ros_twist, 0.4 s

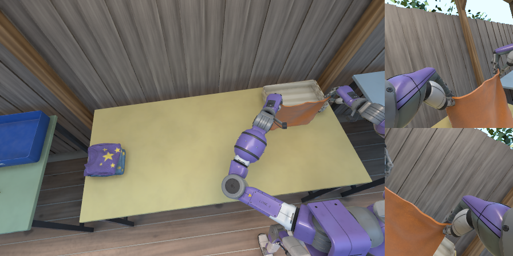R 627 -121 1098, 49 11 -87, 86 12 50, 0, tips 15 39 125, 21 54 127, 2 49 125, -12 47 122. L 627 122 1097, 34 -55 -76, -80 26 -54, 0, tips 16 -39 125, 21 -50 126, 4 -53 126, -12 -47 121. Base. Camera 78 571 1943, 49 -1 -87, -12 -99 -6

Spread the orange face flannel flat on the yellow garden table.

right_twist: {linear: {x: -0.026, y: -0.003, z: -0.056}, angular: {x: -0.04, y: -0.04, z: -0.04}}
right_gripper: {position: 0.000}
right_thumb: {thumb_x: 0.000, thumb_y: 0.000, thumb_z: 0.000}
right_index: {index_x: 0.000, index_y: 0.000, index_z: 0.000}
right_middle: {middle_x: 0.000, middle_y: 0.000, middle_z: 0.000}
right_ring: {ring_x: 0.000, ring_y: 0.000, ring_z: 0.000}
left_twist: {linear: {x: -0.026, y: 0.004, z: -0.055}, angular: {x: 0.06, y: 0.02, z: 0.00}}
left_gripper: {position: 0.000}
left_thumb: {thumb_x: 0.000, thumb_y: 0.000, thumb_z: 0.000}
left_index: {index_x: 0.000, index_y: 0.000, index_z: 0.000}
left_middle: {middle_x: 0.000, middle_y: 0.000, middle_z: 0.000}
left_ring: {ring_x: 0.000, ring_y: 0.000, ring_z: 0.000}
cmd_vel: {linear: {x: 0.000, y: 0.000}, angular: {z: 0.000}}
